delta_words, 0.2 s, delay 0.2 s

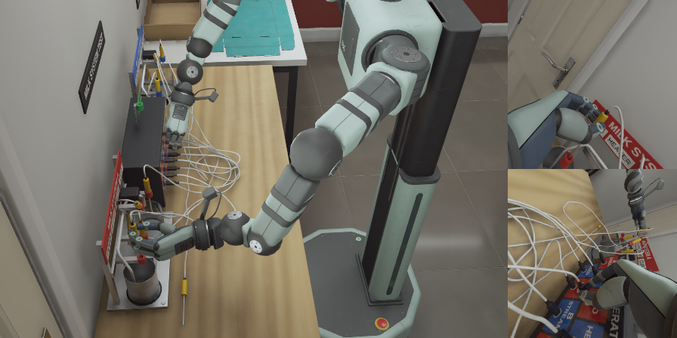R -210 938 1105, -34 94 0, 0 0 -100, 0, tips 16 30 105, 14 49 106, 6 37 55, -8 32 50. L -230 821 696, -91 2 41, 41 -1 91, 8, tips 14 -31 103, 20 -51 104, 6 -51 105, -9 -37 47. Base. Camera 1039, 1 68 73, 100 -1 0

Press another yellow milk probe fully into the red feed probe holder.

R left 4 down 1 near 1 tipaway 0 open 1t498511497i500490496m500500500r500500500 L left 1 tipaway 0 close 8t502486494i498507498m499507497r500500500 B500500500
